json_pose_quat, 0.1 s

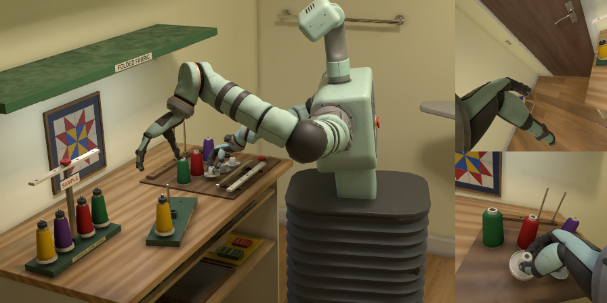R 491 -296 50, 36 34 -87, 69 -72 1, 16, tips 13 25 104, 18 55 105, 3 54 106. L 409 521 395, 0 0 -100, -71 -71 0, 81, tips 13 10 103, 18 -89 104, 3 -90 105. Base. Camera -63 1917 948, 21 -92 -34, -98 -21 -3
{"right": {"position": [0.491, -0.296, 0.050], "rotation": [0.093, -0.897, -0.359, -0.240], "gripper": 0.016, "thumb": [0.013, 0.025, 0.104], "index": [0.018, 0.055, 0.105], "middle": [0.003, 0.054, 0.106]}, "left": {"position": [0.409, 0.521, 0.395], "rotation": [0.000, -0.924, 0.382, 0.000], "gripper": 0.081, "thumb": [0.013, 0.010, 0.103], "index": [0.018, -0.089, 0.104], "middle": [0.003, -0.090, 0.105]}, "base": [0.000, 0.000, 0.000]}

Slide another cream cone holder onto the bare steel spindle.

{"right": {"position": [0.494, -0.266, 0.080], "rotation": [0.105, -0.879, -0.403, -0.234], "gripper": 0.001, "thumb": [0.013, 0.033, 0.103], "index": [0.018, 0.051, 0.104], "middle": [0.004, 0.049, 0.104]}, "left": {"position": [0.409, 0.521, 0.394]}}
